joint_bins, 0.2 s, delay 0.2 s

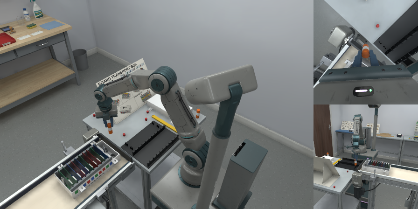R joints -2 27 15 97 -8 58 62, 562 121 169, 0 0 -100, -67 -74 0, 22. Torso joints 562. Base. Camera -246 622 1090, 51 -57 -65, -75 -67 -1

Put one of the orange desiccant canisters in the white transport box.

110 123 122 128 134 132 181 0 128 128 128 128
